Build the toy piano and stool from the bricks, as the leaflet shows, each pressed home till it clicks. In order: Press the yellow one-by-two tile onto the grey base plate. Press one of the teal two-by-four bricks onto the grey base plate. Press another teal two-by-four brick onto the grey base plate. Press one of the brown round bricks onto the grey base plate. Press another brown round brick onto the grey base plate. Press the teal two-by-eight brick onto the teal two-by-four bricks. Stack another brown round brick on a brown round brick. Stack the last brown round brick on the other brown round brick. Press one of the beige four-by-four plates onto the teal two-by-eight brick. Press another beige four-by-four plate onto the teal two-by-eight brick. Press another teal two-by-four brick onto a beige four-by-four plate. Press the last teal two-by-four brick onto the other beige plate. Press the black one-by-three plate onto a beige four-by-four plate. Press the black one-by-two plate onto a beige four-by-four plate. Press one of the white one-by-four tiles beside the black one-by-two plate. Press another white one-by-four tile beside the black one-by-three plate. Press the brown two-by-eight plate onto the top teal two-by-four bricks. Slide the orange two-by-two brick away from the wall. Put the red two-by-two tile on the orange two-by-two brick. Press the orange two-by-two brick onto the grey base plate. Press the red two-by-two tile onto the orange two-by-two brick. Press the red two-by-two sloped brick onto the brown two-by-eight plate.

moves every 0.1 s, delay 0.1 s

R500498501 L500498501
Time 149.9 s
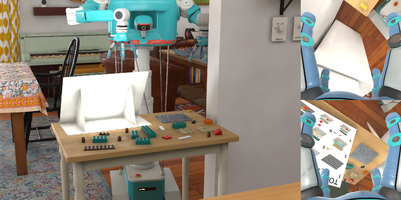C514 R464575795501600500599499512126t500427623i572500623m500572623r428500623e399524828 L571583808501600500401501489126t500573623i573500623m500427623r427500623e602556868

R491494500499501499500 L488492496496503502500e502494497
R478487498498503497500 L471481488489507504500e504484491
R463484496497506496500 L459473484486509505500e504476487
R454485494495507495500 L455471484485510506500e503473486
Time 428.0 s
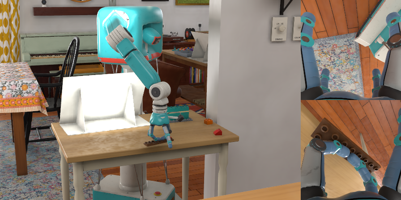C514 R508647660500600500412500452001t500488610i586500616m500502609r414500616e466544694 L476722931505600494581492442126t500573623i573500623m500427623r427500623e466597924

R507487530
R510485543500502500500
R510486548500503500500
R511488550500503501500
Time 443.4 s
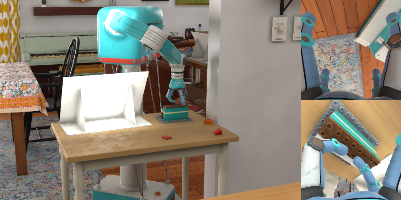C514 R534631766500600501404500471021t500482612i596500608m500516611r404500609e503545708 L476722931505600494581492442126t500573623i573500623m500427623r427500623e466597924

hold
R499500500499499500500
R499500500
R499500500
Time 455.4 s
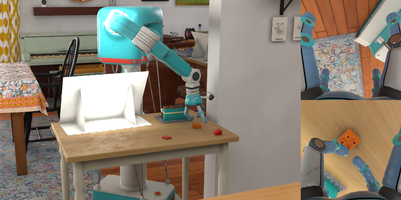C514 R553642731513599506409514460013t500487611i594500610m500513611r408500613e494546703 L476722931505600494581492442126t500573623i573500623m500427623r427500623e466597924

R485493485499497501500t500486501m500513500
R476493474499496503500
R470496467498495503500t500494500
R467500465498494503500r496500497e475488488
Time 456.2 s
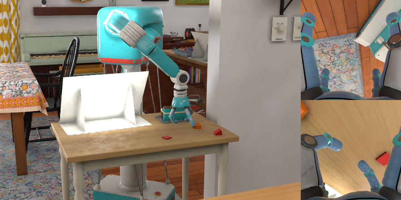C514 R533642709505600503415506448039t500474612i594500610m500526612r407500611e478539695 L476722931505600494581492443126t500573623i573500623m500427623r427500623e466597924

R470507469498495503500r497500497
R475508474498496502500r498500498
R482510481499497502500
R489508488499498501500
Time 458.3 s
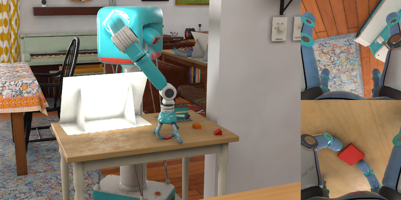C514 R518655694500600500419500441039t500474612i594500610m500526612r409500613e472545695 L476722931505600494581492442126t500573623i573500623m500427623r427500623e466597924

Rt500505500m500494500
Rt500504500m500494500r497500497
Rm500494500
Rt500500499m500497498
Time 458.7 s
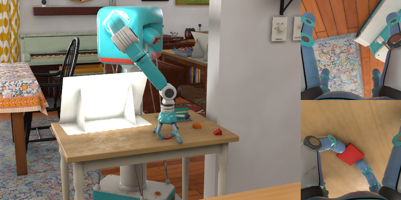C514 R518655694500600500419500441028t500479612i594500611m500521612r407500611e472545695 L476722931505600494581492442126t500573623i573500623m500427623r427500623e466597924

Rt500502497i500500499m500494496r499500499
Ri497500502r502500502
Rt500504498i496500503m500494497r504500503
R500497500i497500502
R500495500i498500501r503500502
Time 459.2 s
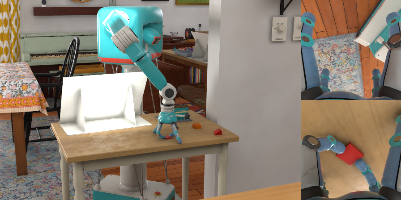C514 R518655694500600500419500441027t500479611i589500615m500519611r410500614e472545695 L476722931505600494581492442126t500573623i573500623m500427623r427500623e466597924

R500492500i499500501r504500503
R500489500r505500503
R500485500
R499483500
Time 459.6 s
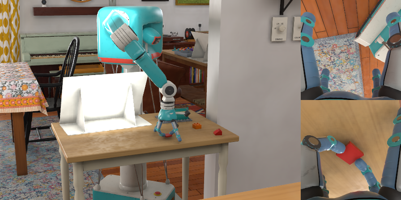C514 R518651694500600500419500441026t500479611i586500617m500519611r415500617e471543694 L476722931505600494581492442126t500573623i573500623m500427623r427500623e466597924

R500488500r503500502
R500494500r504500502
hold
hold
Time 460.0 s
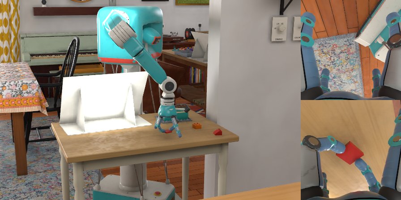C514 R518647694500600500419500441026t500479611i587500616m500519611r419500619e469539694 L476722931505600494581492442126t500573623i573500623m500427623r427500623e466597924

R511494511500501500500
R522489523500503500500e517497503
R531489531500505500500e524500505
R536493535500506500500e529504508
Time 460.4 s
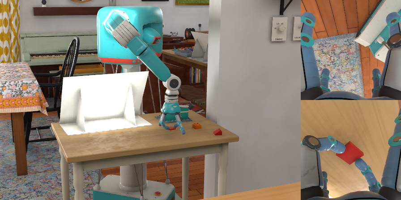C514 R524644700500600500417500444026t500479611i587500616m500519611r420500620e473539694 L476722931505600494581492442126t500573623i573500623m500427623r427500623e466597924

R537496538500506500500
R537497538500506500500
R538499538500506500500
R537501537500506500500
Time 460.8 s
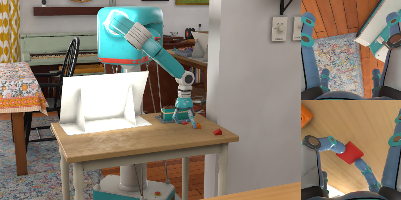C514 R540643716500600500413500451026t500479611i587500616m500519611r420500620e486542698 L476722931505600494581492443126t500573623i573500623m500427623r427500623e465597924

R532502532500505500500
R526503527500504500500
R519505519500503499500
R512506513500502499500
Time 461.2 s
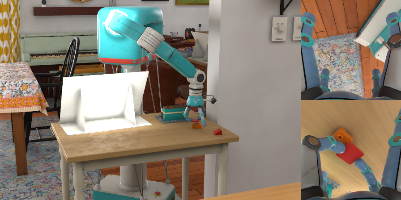C514 R553645729500600500409500458026t500479611i587500616m500519611r420500620e499547706 L476722931505600494581492442126t500573623i573500623m500427623r427500623e465597924

R506504506
R501501502
hold
hold
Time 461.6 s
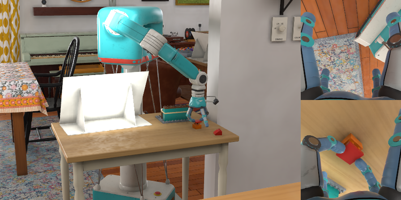C514 R556647732500600500409500459026t500479611i587500616m500519611r420500620e502550709 L476722931505600494581492442126t500573623i573500623m500427623r427500623e465597924

R500499500
hold
R500500500
R499503499499501501500
R499504499
R500503500500500500500
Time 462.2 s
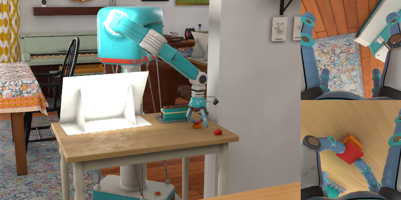C514 R556647731500600500409500459026t500479611i587500616m500519611r420500620e502550709 L476722931505600494581492442126t500573623i573500623m500427623r427500623e465597924

R500501501
hold
hold
hold
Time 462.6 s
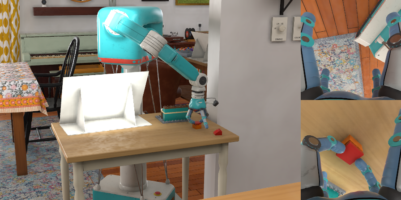C514 R556648731500600500409500459026t500479611i587500616m500519611r420500620e502551710 L476722931505600494581492442126t500573623i573500623m500427623r427500623e465597924

R500500500
R500501500
R500500500
R500499500m500496498
Rt500501500m500499500
Rt500499500m500501500
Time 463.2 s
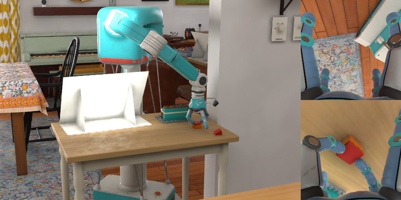C514 R556649731500600500409500459026t500479611i587500616m500519611r420500620e502551710 L476722931505600494581492442126t500573623i573500623m500427623r427500623e466597924

Rt500497500m500502500
Rt500496500m500504500
Rm500505500
Rt500498500i503500498r494500497
Ri505500496m500503500r490500494
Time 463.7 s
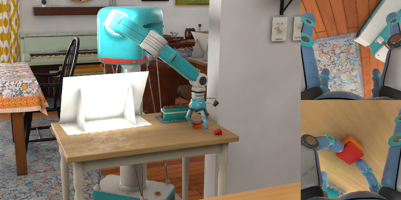C514 R556649731500600500409500459033t500476611i587500616m500522611r420500620e502551710 L476722931505600494581492442126t500573623i573500623m500427623r427500623e465597924

Ri507500494r489500493
Ri506500495r490500493
R499498500i506500495r492500494
R499493500
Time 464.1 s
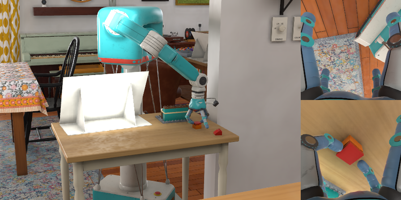C514 R556649731500600500409500459037t500475611i590500614m500525611r410500613e502551710 L476722931505600494581492442126t500573623i573500623m500427623r427500623e465597924

R500486500i505500495r497500497
R500479500i503500497
R500476500i503500497
R500483500i502500498r497500497
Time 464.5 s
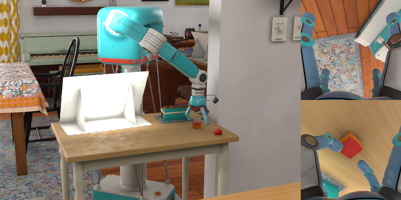C514 R555644731500600500409500459037t500475611i594500611m500525611r406500610e501548708 L476722931505600494581492442126t500573623i573500623m500427623r427500623e465597924

R499493500i502500498r497500497
hold
Ri502500498
Ri503500497r498500498
Rt500495505i501500499m500506505r501500500
Rt500484510i494500504m500520512r508500505
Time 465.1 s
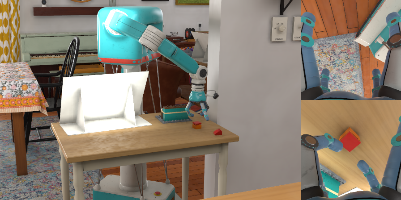C514 R555640731500600500409500459037t500475611i592500612m500525611r407500611e501545707 L476722931505600494581492442126t500573623i573500623m500427623r427500623e465597924

Rt500468513i486500509m500533513r515500509
Rt500461508i483500509m500538508r516500509
Ri488500506r511500505
Rt500482498i495500501m500518498r505500501
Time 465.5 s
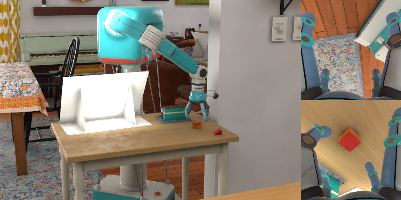C514 R555640731500600500409500459096t500446625i578500622m500555625r423500622e501545707 L476722931505600494581492442126t500573623i573500623m500427623r427500623e465597924

Ri500500499r500500499
Rt500496499i503500498r497500498
Rt500503500i499500497m500497499r500500497
R500498501500497500500t500513500i492500497m500489500r508500497e504497502
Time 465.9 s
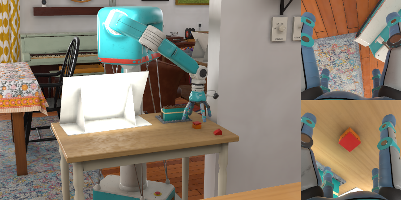C514 R555640731500600500409500459126t500428623i569500626m500572623r431500626e501545707 L476722931505600494581492442126t500573623i573500623m500427623r427500623e465597924

R500498502500493500500m500489500
R499498502500491500500t500510499i495500497m500489499
R498499503500491500500t500507500i492500499m500489500r508500499
R499498502500491500500t500506500i489500500m500489500r510500500
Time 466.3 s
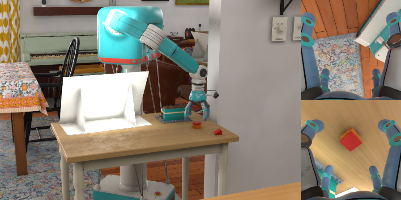C514 R555639732500600500412500452106t500441623i560500624m500560623r440500624e502544707 L476722931505600494581492442126t500573623i573500623m500427623r427500623e466597924

R499499502500491500500t500505500i488500500m500488500r511500500
R499499502500492500500t500506500i489500500m500489500r511500500
R499499503500492500500t500506500i489500500m500488500r511500500
R499499503500491500500t500507500i488500500m500489500r511500500
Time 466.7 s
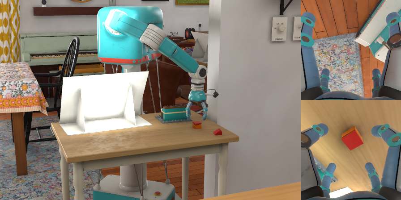C514 R555639733500600500419500441086t500448623i548500623m500547623r451500624e502544707 L476722931505600494581492442126t500573623i573500623m500427623r427500623e466597924

R499499503500491500500t500508500i494500500m500495500r510500500
R499499502500491500500t500508500i495500500m500495500r505500500
R498499502500492500500t500510500i496500500r504500500
R498499503500492500500t500506499i489500498m500489498r510500498
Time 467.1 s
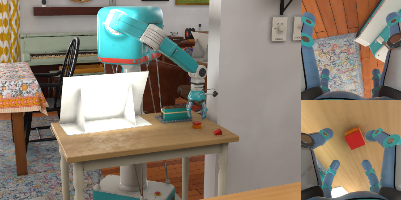C514 R555639734500600500428500431068t500457623i539500623m500538623r462500624e502544707 L476722931505600494581492442126t500573623i573500623m500427623r427500623e466597924

R499499502500491500500t500502500i498500500m500499500r502500500
R499499502500491500500t500505499i492500498m500493498r508500498
R499499502501492500500t500502500i503500500m500504500r497500500
R499499503501492500500i503500500
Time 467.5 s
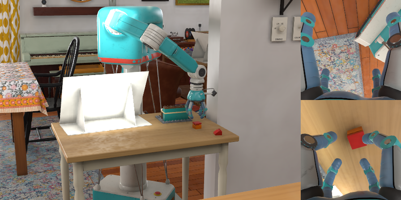C514 R554639735500600500438500422056t500463623i533500623m500532623r467500623e502543707 L476722931505600494581492442126t500573623i573500623m500427623r427500623e466597924

R499499503500491500500
R499499503500491500500m500502501
R499499502500492500500
R499499502500492500500
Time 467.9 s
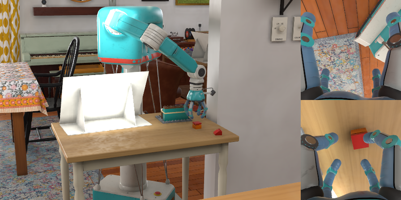C514 R554640736500600500448500414057t500465623i535500623m500535623r465500623e502543708 L476722931505600494581492442126t500573623i573500623m500427623r427500623e466597924

R499499503500491500500
R499500503500491500500
R499500502500492500500
R500500501500495500500
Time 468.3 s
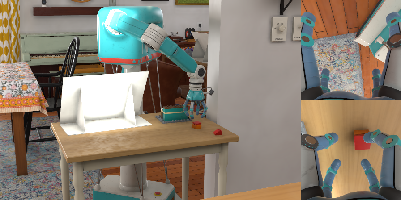C514 R553640737500600500460500409057t500465623i535500623m500535623r465500623e503543708 L476722931505600494581492442126t500573623i573500623m500427623r427500623e466597924

R500499501
hold
hold
R499513500500499500500
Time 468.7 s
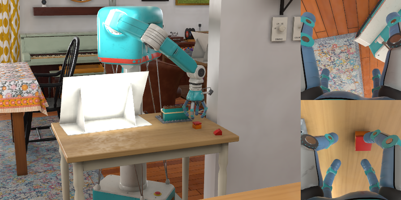C514 R553640738500600500464500407057t500465623i536500623m500535623r465500623e503543708 L476722931505600494581492442126t500573623i573500623m500427623r427500623e466597924

R499527500
R498525500
R499513500
R499506500
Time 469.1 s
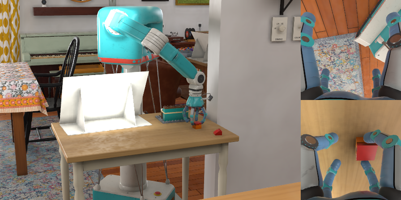C514 R553648738500600500465500406057t500465623i536500623m500535623r465500623e504549710 L476722931505600494581492442126t500573623i573500623m500427623r427500623e466597924

R500503500
R500501500
hold
Rt500503501i497500501m500496500r503500501
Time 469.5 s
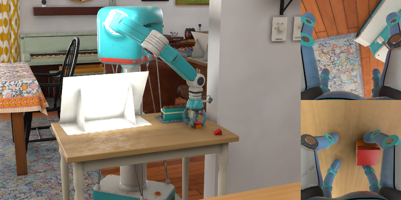C514 R553650738500600500465500407057t500465623i536500623m500535623r465500623e504551711 L476722931505600494581492442126t500573623i573500623m500427623r427500623e466597924

Rt500509501i491500501m500495500r504500501
Rt500504500i495500500m500495500r505500500
Rt500506500i494500500m500495500r506500500
Ri496500500m500495500r506500500
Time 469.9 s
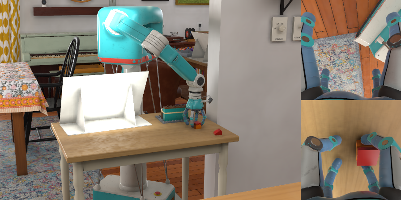C514 R553650738500600500465500407048t500470623i530500623m500531623r468500623e504551711 L476722931505600494581492442126t500573623i573500623m500427623r427500623e466597924

Rt500504499i495500499m500496499r504500499
Rt500507497i488500495m500489496r509500496
Rt500501500i497500499m500496499r501500500
Rt500499501i497500500m500496500r500500501
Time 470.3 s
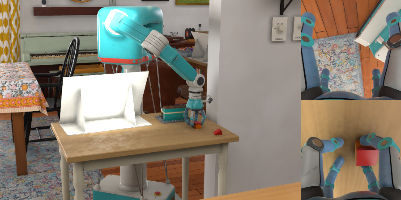C514 R553650738500600500465500407039t500476622i528500623m500529623r476500621e504551711 L476722931505600494581492442126t500573623i573500623m500427623r427500623e466597924

R500497500i497500500m500495500
R500495500
R500492500i495500499m500494499
R500489500i494500499m500493499
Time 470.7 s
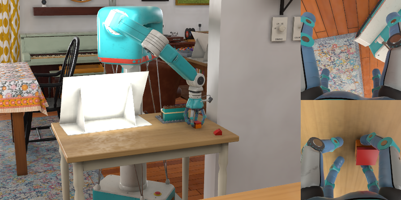C514 R553649738500600500465500407042t500474623i529500624m500529624r474500623e504550711 L476722931505600494581492442126t500573623i573500623m500427623r427500623e466597924

R500484500
R500482500i493500498m500493498
R500488501i492500498m500492498
R500494500m500492497
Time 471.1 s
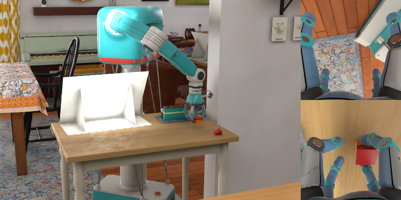C514 R553643738500600500465500407041t500474623i529500624m500528624r474500623e503546709 L476722931505600494581492442126t500573623i573500623m500427623r427500623e466597924

Ri491500498m500492497
Ri491500497
Ri490500497m500491497
hold
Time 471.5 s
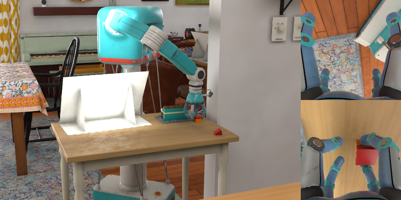C514 R553643738500600500465500407041t500474623i529500624m500528624r474500623e503546709 L476722931505600494581492442126t500573623i573500623m500427623r427500623e466597924

Ri490500497
R496491507i489500497m500490497
R491479515501502501500i489500496
R486472526501503501500i488500496m500489496e500482496
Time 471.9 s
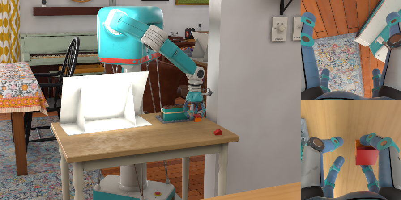C514 R552640740500600500464500407041t500474623i529500624m500528624r474500623e503545708 L476722931505600494581492442126t500573623i573500623m500427623r427500623e466597924

R481473535501504501500e503483499
R477478540502505501500i488500496
R476481542502505502500
R476485544502505501500i487500496m500488496
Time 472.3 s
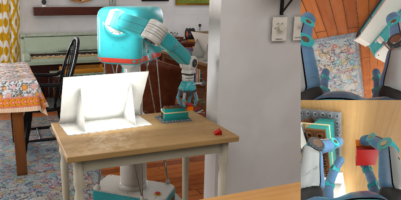C514 R544630755498600503458502409041t500474623i528500624m500528623r474500623e503538707 L476722931505600494581492442126t500573623i573500623m500427623r427500623e466597924

R475489546502505501500
R474495545502505502500m500487496
R474501545502505502500i486500495
R477512541502504501500m500487495
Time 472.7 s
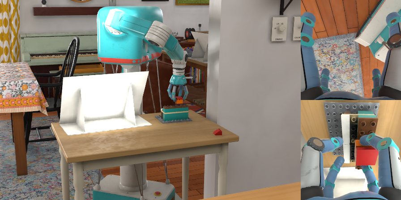C514 R533627774497600506452503412040t500474623i528500624m500528623r474500623e508540711 L476722931505600494581492442126t500573623i573500623m500427623r427500623e466597924

R480523537502504501500m500486495e512529520
R484530527502503501500i485500495e507529518
R491531515501502500500
R496527506
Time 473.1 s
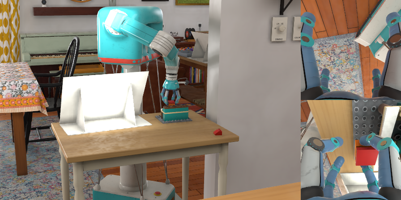C514 R526637788496600508447505415040t500474623i528500623m500528623r474500623e513552719 L476722931505600494581492443126t500573623i573500623m500427623r427500623e466597924

R499521502m500485495
R500512500i484500495
hold
Ri484500494m500484494
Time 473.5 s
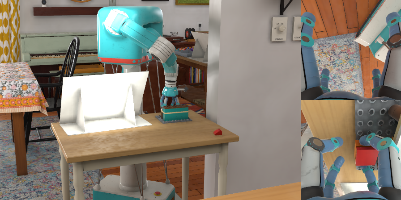C514 R525645789496600508447505415040t500474623i528500624m500528623r474500623e512559722 L476722931505600494581492442126t500573623i573500623m500427623r427500623e466597924

R500499500
Ri483500494
R500501500500501499500
R499504500499503498500m500483494
R499506500i483500493
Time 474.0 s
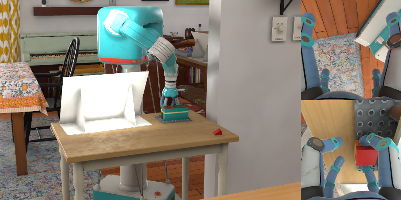C514 R525646789497600508446505416040t500474623i528500623m500528623r474500623e511559722 L476722931505600494581492442126t500573623i573500623m500427623r427500623e466597924

R499505500
R500502500i482500493m500482494
hold
hold
R500499499500496500500m500481493
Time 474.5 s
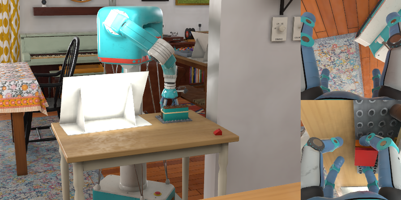C514 R525648789498600508445505417040t500474623i527500623m500528623r474500623e511561723 L476722931505600494581492442126t500573623i573500623m500427623r427500623e466597924

R500497499500493500500i482500493
R500499500500495500500
R500502500
Rm500480493
